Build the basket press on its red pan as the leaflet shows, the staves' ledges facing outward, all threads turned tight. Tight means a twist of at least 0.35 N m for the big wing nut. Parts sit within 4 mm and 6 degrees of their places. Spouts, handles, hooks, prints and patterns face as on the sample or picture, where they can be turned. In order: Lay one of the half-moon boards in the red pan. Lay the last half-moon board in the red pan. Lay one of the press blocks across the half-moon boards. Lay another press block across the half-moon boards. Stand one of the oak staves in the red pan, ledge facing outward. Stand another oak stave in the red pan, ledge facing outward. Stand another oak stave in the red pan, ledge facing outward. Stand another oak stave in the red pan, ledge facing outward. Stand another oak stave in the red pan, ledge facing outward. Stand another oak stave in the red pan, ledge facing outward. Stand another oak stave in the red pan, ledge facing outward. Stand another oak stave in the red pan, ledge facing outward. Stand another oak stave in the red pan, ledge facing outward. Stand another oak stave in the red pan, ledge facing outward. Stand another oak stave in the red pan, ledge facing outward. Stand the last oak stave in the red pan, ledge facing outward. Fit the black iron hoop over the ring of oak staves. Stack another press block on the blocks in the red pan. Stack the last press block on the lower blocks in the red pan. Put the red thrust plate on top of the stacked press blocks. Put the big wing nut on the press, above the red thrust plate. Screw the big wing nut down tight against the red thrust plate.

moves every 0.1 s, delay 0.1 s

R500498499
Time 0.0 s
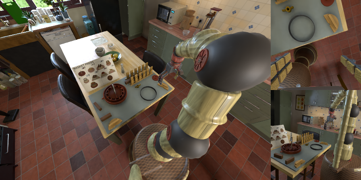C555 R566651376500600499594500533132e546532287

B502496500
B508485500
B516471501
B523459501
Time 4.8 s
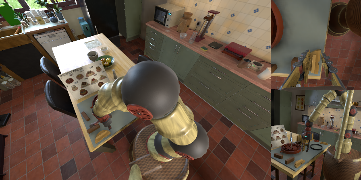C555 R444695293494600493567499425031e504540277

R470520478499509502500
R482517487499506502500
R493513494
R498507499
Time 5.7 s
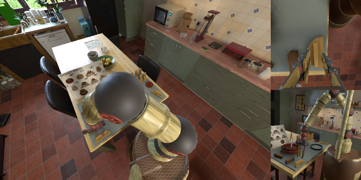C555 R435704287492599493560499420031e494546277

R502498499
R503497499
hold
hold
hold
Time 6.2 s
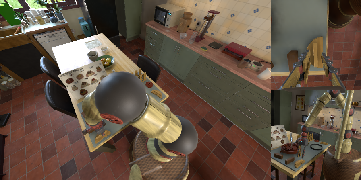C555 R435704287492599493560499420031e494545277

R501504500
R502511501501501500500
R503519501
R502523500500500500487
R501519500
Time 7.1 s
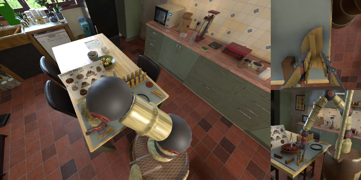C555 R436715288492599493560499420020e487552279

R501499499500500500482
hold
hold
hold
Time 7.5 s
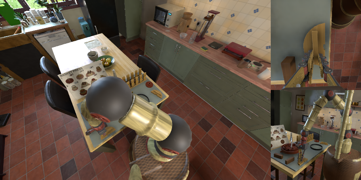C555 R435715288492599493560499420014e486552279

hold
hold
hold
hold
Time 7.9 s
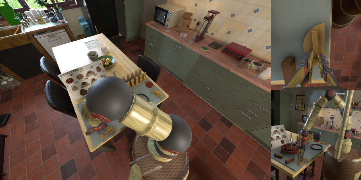C555 R435715288492599493560499420013e486552279

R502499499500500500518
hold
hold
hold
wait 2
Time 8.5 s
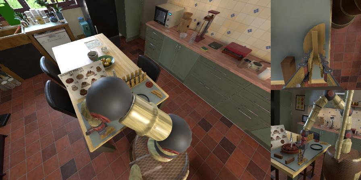C555 R436715288492599493560499420019e486552279

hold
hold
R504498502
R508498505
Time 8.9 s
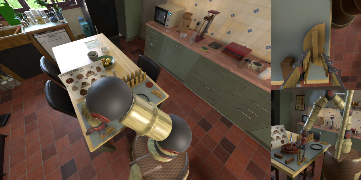C555 R436715288492599493560499420031e486552279

R514499509
R520499513
R521499514500500500488
R517498511
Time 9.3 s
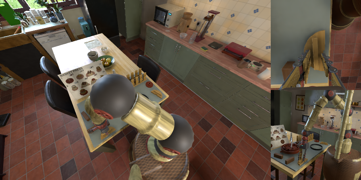C555 R442715292492599493560499420031e490551282

R512499506
R506499502
R502499500
hold
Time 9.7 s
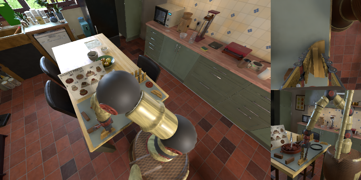C555 R445715295492599493559499420024e491551283

R501499500500501500480
hold
hold
R502498499
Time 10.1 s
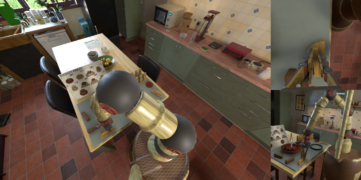C555 R445715295492599493559499419014e491551283

hold
hold
hold
hold
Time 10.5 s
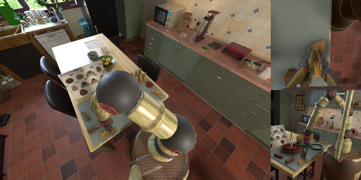C555 R445715295492599493559499419013e491551283

hold
hold
R500490500500499500500
R498480502500498500500
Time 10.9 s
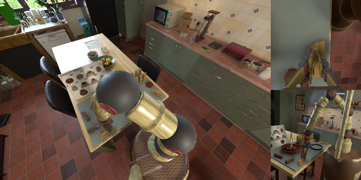C555 R445714295492599493559499419013e492550283

R491468508500494500500
R484461514500489500500
R476459522500484500500
R471461527500481500500
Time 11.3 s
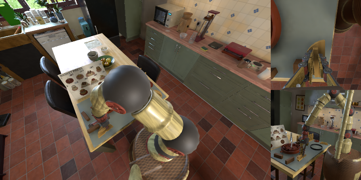C555 R438700301493599492570499429013e497545282

R470465530500479500500
R472467532501478500500
R475468534501478501500
R477469536501478501500
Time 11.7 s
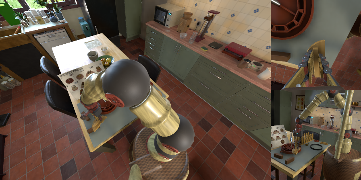C555 R426687314496599490589499454013e497544286

R480470537500477501500
R481472539500477500500
R483472540501477500500
R486473542501477500500
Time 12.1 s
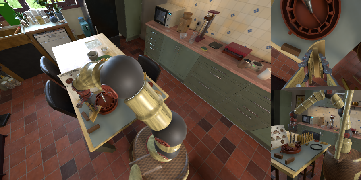C555 R417675330500599488599499486013e492547292

R489473543501476501500
R492476545500476501500
R495482547501476501500
R497493548501477500500
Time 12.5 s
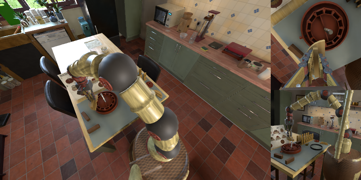C555 R413666349502599489598500520013e489551301

R500512540501481500500
R501530529501486500500
R502545514501492501500
R502551503
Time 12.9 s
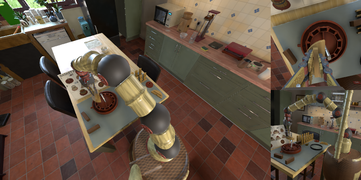C555 R412677362505599489591500541013e483560309

R502550498
R502543497
R502530498500500500500
R502519498
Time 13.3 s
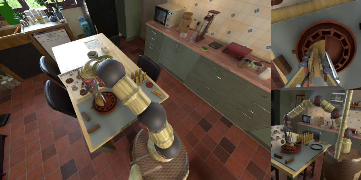C555 R413696362505599490591500541013e478567313

R501508499
hold
hold
hold
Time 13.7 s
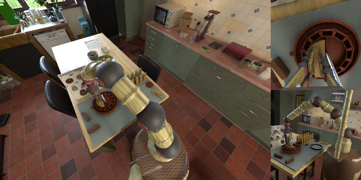C555 R413698362505599490591500541013e477568314

R504500501
R507503503
R507506503
R505507501
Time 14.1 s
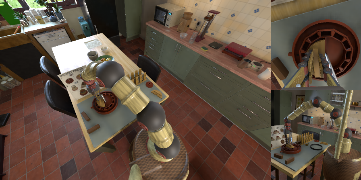C555 R414700363505599490591500541013e478569315

R502508499
R502509499
R501509499
R502509499
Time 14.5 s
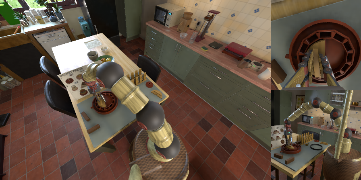C555 R414704363505599490591500541013e476571316

R501508499
R502507499
hold
hold
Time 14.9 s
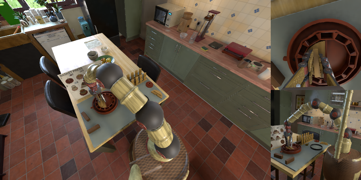C555 R415708362505599489591500541013e476573317

R501498500
hold
R501498499501500500510
R501498499
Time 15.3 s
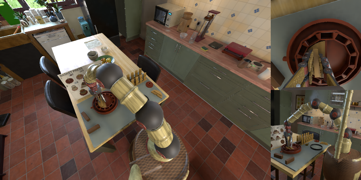C555 R414708363505599490591499541013e475573317

hold
hold
hold
hold
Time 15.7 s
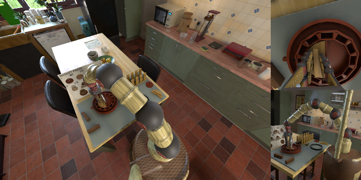C555 R414708363505599490591499541023e475573316

R502497499
R502490499
R501480500
R501464500
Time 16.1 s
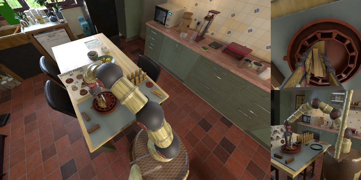C555 R414705363505599490591499541023e477571315

R502452499499500500509
R502443499
R504441500
R511443502500499500500
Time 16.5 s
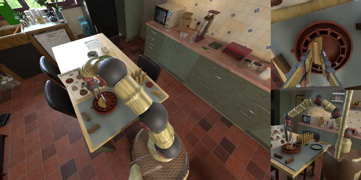C555 R415683363505599490591500541025e483561311

R521450504500498500500
R537465508500496500500
R550481511500495499500
R557496513499495499500
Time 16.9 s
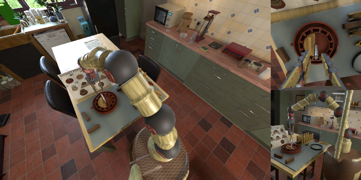C555 R428669366505599491589500546032e494552308

R558505513499495499500
R557512512500495499500
R556514512501494499500
R556514512501494500500
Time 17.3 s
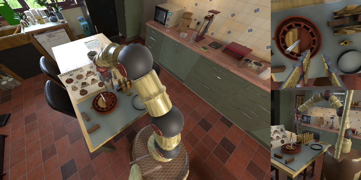C555 R450673372506599490585500552032e504548308

R557515512500495500500
R557515512500495499500
R557515512500495499500
R556514512501495499500
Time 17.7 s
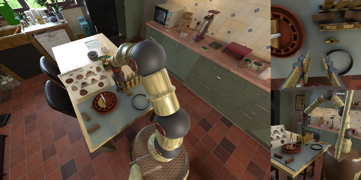C555 R473680377506599490581501559032e512547311

R556514512501495499500
R556515511501494499500
R557515512500494499500
R557514512500495499500
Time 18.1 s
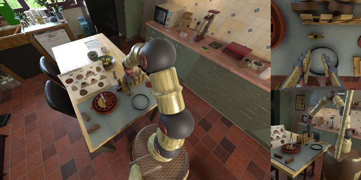C555 R496686382507599491576501565032e520548315

R556514512501495499500
R556515512501494499500
R556515512501494499500
R557515512500495499500
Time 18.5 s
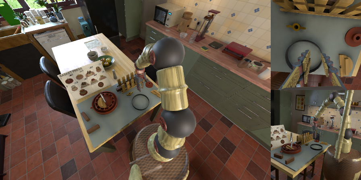C555 R519693388507599492571501571032e529550320

R556515512500495499500
R556516512501495499500
R554516512501495499500
R549515511501495499500
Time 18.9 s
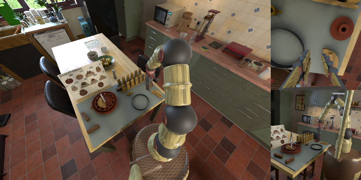C555 R541700393508599492566501575032e538555326

R540514509501496499500
R526512505
R513510502500499499500
R503505500
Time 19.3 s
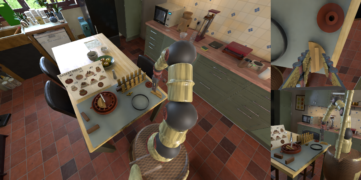C555 R553706396508599492563501578032e544559330

hold
R499498500
hold
hold
